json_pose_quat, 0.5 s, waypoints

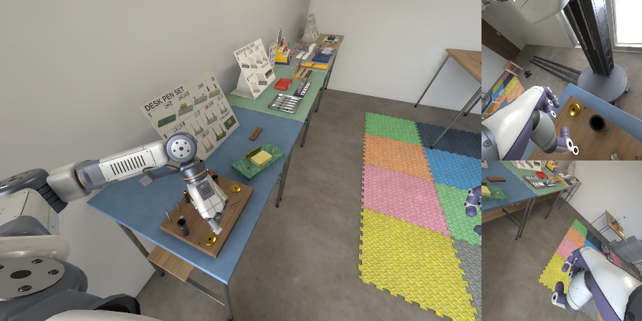R 470 -300 1012, 0 1 -100, 100 1 0, 11, tips 18 28 107, 18 66 108, 6 43 74, -10 41 66, -21 39 59. L 358 226 858, 3 6 -100, 46 88 7, 26, tips 16 -19 106, 16 -76 108, 7 -43 74, -10 -40 66, -21 -39 59. Head 22 42. Camera 127 32 1350, 68 28 -67, 38 -92 0
{"right": {"position": [0.470, -0.300, 1.012], "rotation": [0.003, -0.705, -0.709, -0.001], "gripper": 0.011, "thumb": [0.018, 0.028, 0.107], "index": [0.018, 0.066, 0.108], "middle": [0.006, 0.043, 0.074], "ring": [-0.010, 0.041, 0.066], "little": [-0.021, 0.039, 0.059]}, "left": {"position": [0.358, 0.226, 0.858], "rotation": [0.009, 0.238, 0.971, 0.033], "gripper": 0.026, "thumb": [0.016, -0.019, 0.106], "index": [0.016, -0.076, 0.108], "middle": [0.007, -0.043, 0.074], "ring": [-0.010, -0.040, 0.066], "little": [-0.021, -0.039, 0.059]}, "head": [0.391, 0.740]}

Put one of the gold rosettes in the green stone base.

{"right": {"gripper": 0.012}, "left": {"position": [0.331, 0.213, 0.834], "rotation": [0.000, 0.375, 0.927, -0.002], "thumb": [0.017, -0.018, 0.107], "ring": [-0.010, -0.040, 0.065]}, "head": [0.390, 0.740]}
